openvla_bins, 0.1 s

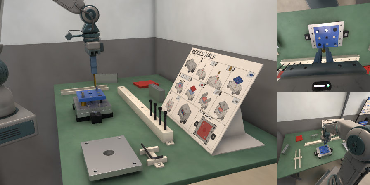R -187 -92 1101, 3 96 29, -32 -26 91, 13. Base. Camera 1263, -3 -96 -29

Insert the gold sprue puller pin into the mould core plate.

124 132 131 128 128 128 0 128 128 128
